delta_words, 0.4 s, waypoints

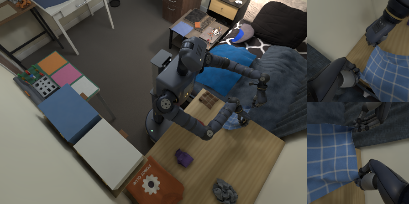R 627 1197 392, -2 84 -54, 100 0 -4, 0, tips 14 46 123, 22 51 126, 5 51 126, -13 47 122, -28 49 110. L 744 1181 539, -15 98 -13, -17 10 98, 0, tips 16 -56 119, 21 -62 128, 5 -43 120, -12 -48 122, -27 -49 109. Base. Camera 1310, -3 90 44, 100 3 0

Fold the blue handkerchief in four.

R left 8 down 1 away 7t506529484i496478489m500489494r500500500l500501500 L left 8 away 7t502483490i499527489m500499501r500500500l500500500 B500500500
